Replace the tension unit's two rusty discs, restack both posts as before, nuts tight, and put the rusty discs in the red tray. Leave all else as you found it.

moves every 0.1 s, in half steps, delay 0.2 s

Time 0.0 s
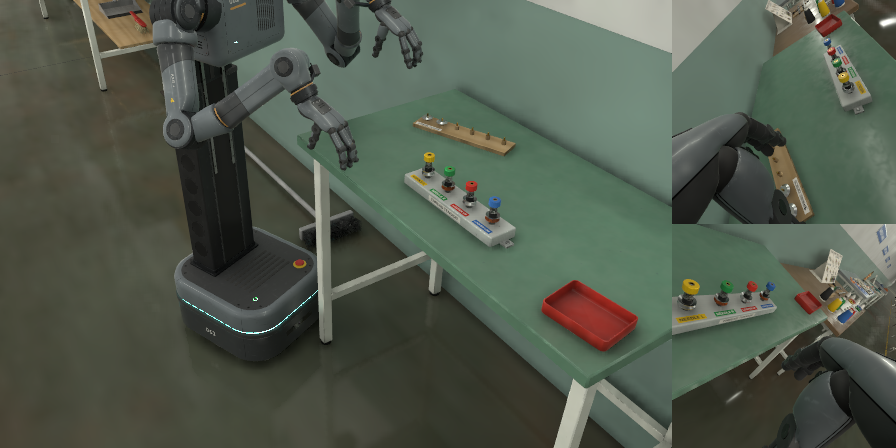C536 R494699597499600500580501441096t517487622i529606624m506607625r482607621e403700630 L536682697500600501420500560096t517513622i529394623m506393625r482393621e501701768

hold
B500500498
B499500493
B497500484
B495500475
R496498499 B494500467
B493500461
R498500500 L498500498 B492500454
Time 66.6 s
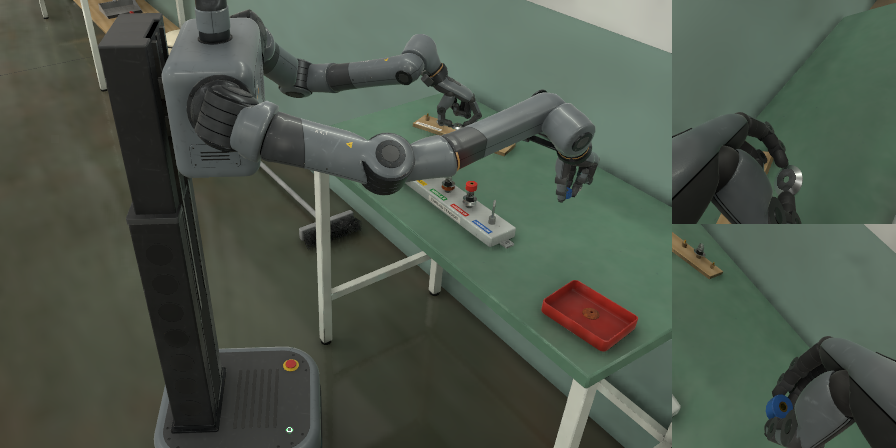C536 R619699552500600500565500576019t517526624i525563625m506560624r486543556e520656511 L575708641501600492400500494014t517475608i526434609m506456565r487458558e471687679

L517502395500512500500
L517500395500512500500
L517500393498510500500
L519500396498510500500
L519502396500512498500
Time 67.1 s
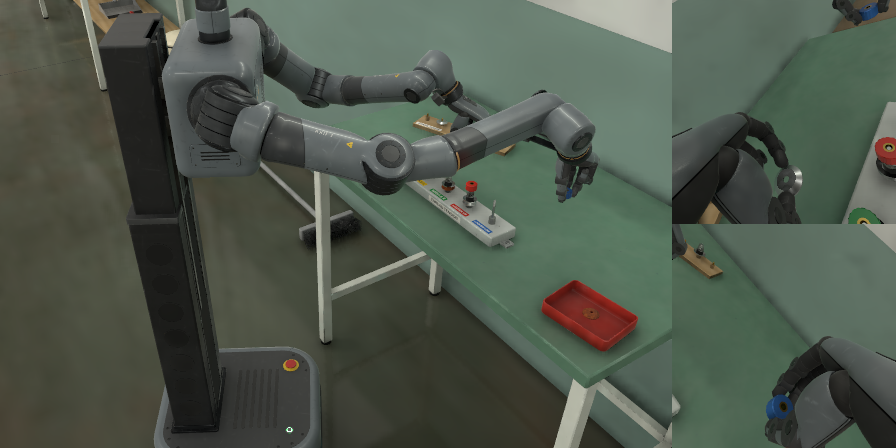C536 R619699552500600500565500576019t517526623i525563625m506560624r486543556e520656511 L580708609500600492400500505014t517475608i526434609m506456565r487458558e486689664

L517502393500512498500
L517500393500512500500
L516500397498510500500
L513500411498508500500
L511500433500508500500
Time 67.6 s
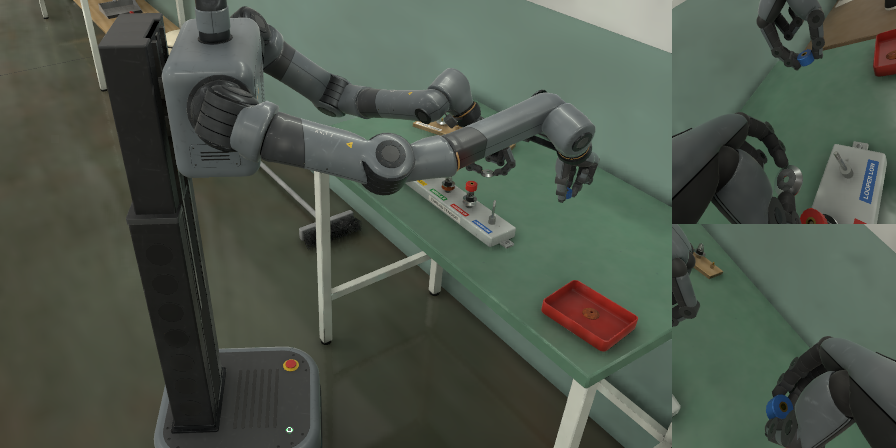C536 R619699552500600500565500576019t517526623i525563625m506560624r486543556e520656511 L585708581499600492401500515014t517475608i526434609m506456565r487458558e497686647

L506500458e517486477
L501500484
hold
hold
hold
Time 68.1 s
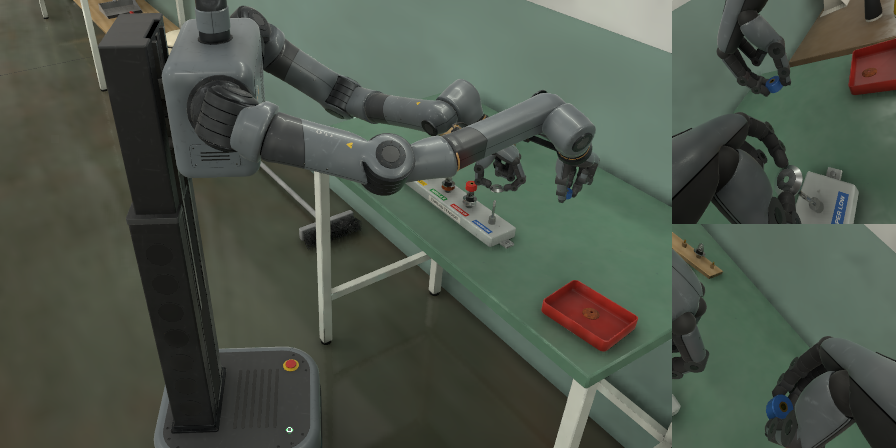C536 R619699552500600500565500576019t517526623i525563625m506560624r486543556e520656511 L586709571499600492402500519014t517475608i526434609m506456565r487458558e501684641

L500512502t502498499
L502524502500500502500
L502534502
L500536502
L500530502
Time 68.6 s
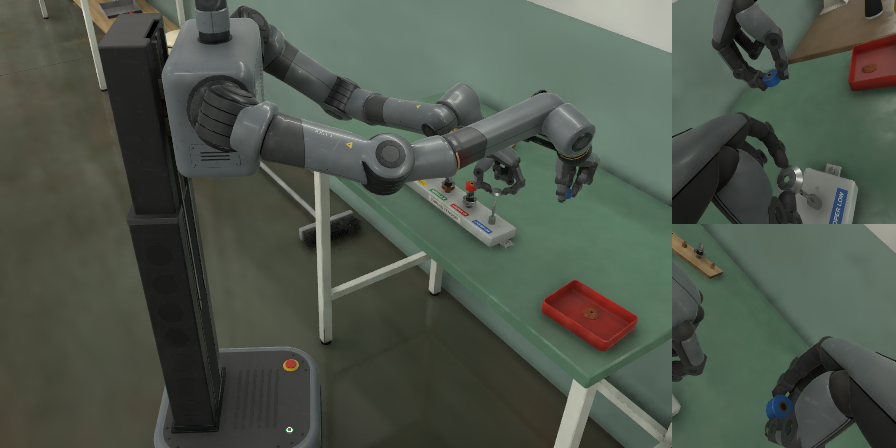C536 R619699552500600500565500576019t517526623i525563625m506560624r486543556e520656511 L587712571498600492402499519014t518476608i526434609m506456565r487458558e500685641

L500520500
L500516500
L500516500
L500522500
L500530500
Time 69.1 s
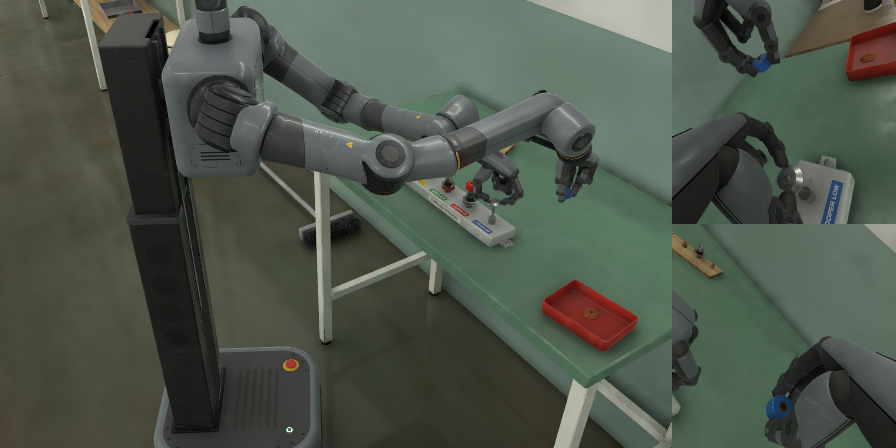C536 R619699552500600500565500576019t517526623i525563625m506560624r486543556e520656511 L587719571498600492402499519014t518476608i526434609m506456565r487458558e499687641

L500534500
L500534500
L500530500
L500520500t500498498i500503499
L500510500t500499500i500501500
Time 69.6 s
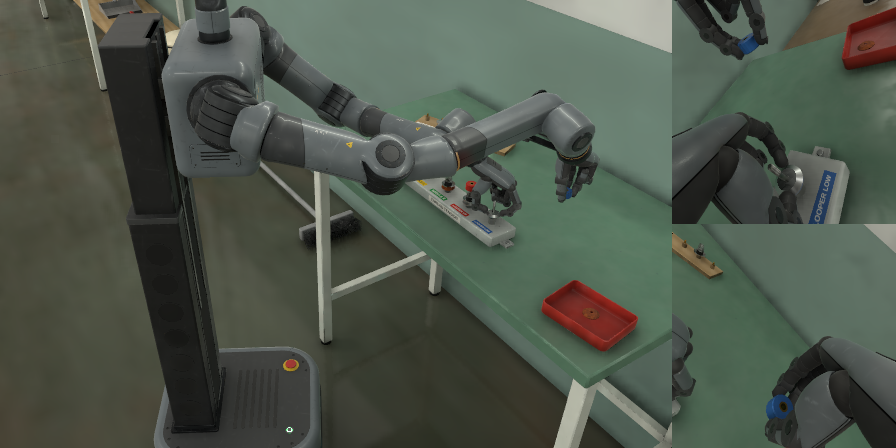C536 R619699552500600500565500576019t517526623i525563625m506560624r486543556e520656511 L587727571498600492402499519014t518476608i526434609m506456565r487458558e497689640

Lt500501500i500499500
Lt500502500
Lt500503500i500497500
Lt500503500i500497500
Lt500505500i501493500m500500504r500501504
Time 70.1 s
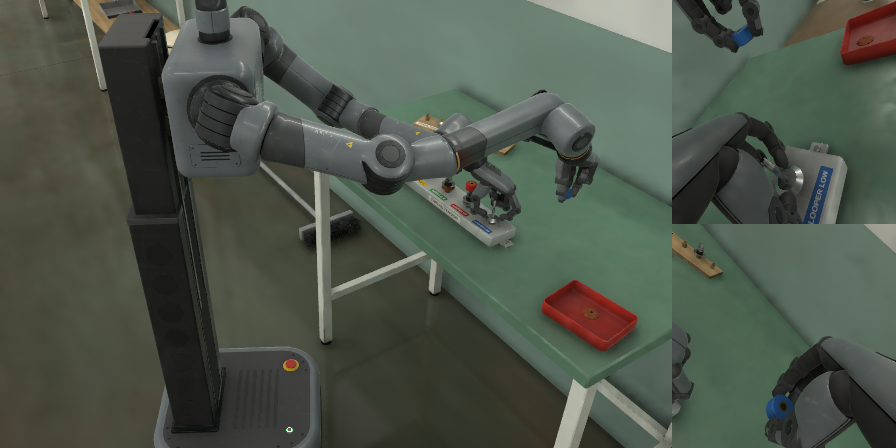C536 R619699552500600500565500576019t517526623i525563625m506560624r486543556e520656511 L587729571498600492402499519017t518477608i526432609m506456565r487458558e496689640

Lm500500506r500501505
Li500497500m500500506r500501506
Lm500500505r500501505
hold
Lm500500502r500500502
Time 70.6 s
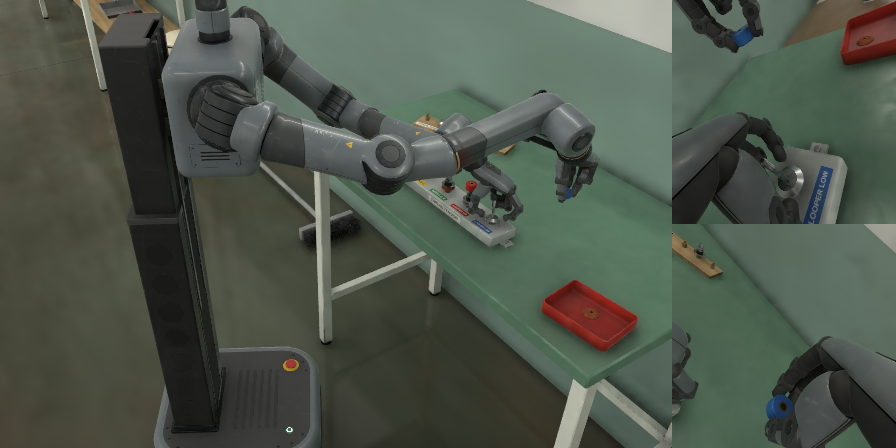C536 R619699552500600500565500576019t517526623i525563625m506560624r486543556e520656511 L587729571498600492402499519024t518482608i526426609m506456572r487459564e496689640

Lt500499500
Lm500500501
hold
L500496500
L498482500
L498464500
L500452500
L500446502
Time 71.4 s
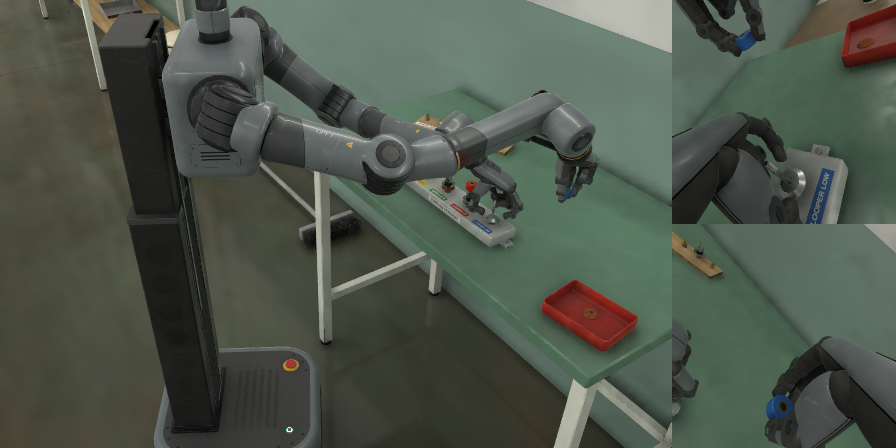C536 R619699552500600500565500576019t517526623i525563625m506560624r486543556e520656511 L586727571498600492402499519024t518482608i526426609m506456575r487460566e497689640

L499444504
L500442510e516478511
L504448533500498502500
L508458563500494500500
L513476588500488500500
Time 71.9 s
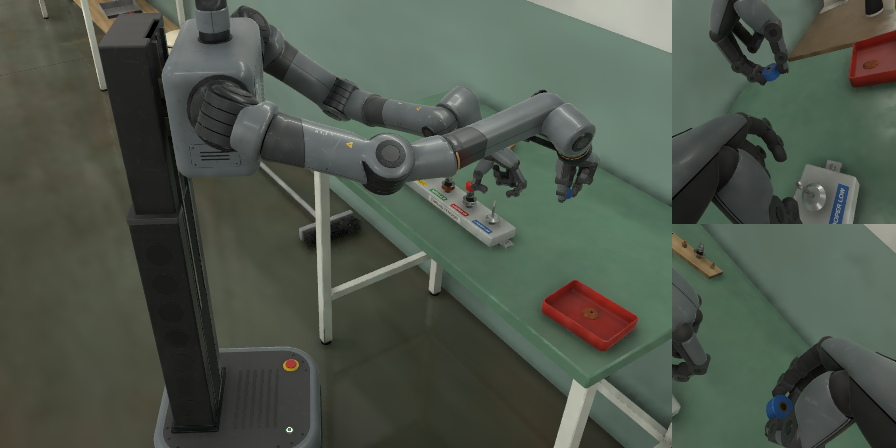C536 R619699552500600500565500576019t517526623i525563625m506560624r486543556e520656511 L587711574498600492402499518024t518482608i526426609m506456575r487460566e500684643

L516492605500486500500
L517500609500488500500
L517500609500488500500
L515498609502486500500
L515502611502486500500
